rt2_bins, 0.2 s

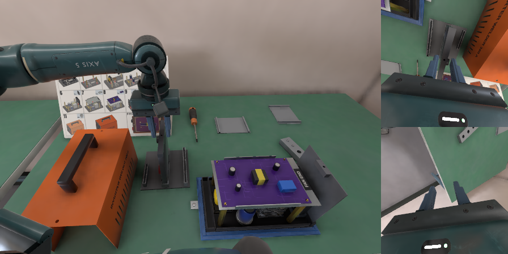R 306 -412 1070, 41 -1 -91, 89 22 40, 43. L 428 211 965, 0 0 -100, -36 93 0, 28. Base. Head 17 41. Camera 110 25 1297, 72 23 -66, 30 -95 0

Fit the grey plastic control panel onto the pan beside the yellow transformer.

0 128 128 128 128 128 128 154 128 128 116 128 128 128 189 128 128 128 128 128
